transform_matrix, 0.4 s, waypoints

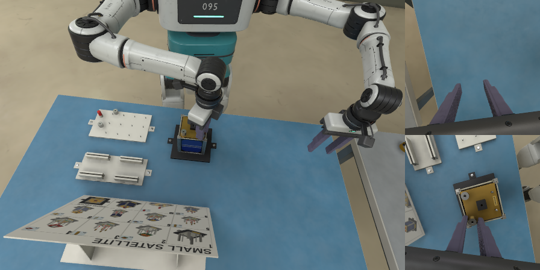R 470 -44 993, 0 0 -100, -82 58 0, 23. L 559 350 989, 0 0 -100, -20 -98 0, 52. Base. Camera 834 -138 1603, -50 13 -86, 12 99 8
right matrix: -0.579 -0.815 -0.001 0.470 -0.815 0.579 -0.002 -0.044 0.002 -0.001 -1.000 0.993; gripper: 0.023
left matrix: 0.979 -0.202 -0.003 0.559 -0.202 -0.979 0.002 0.350 -0.004 -0.002 -1.000 0.989; gripper: 0.052
base: 0.000 0.000 0.000

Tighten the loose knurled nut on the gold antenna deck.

right matrix: -0.659 -0.752 -0.001 0.470 -0.752 0.659 -0.002 -0.045 0.002 -0.001 -1.000 0.994; gripper: 0.000
left matrix: 0.980 -0.201 0.005 0.558 -0.201 -0.980 0.004 0.349 0.004 -0.005 -1.000 0.989
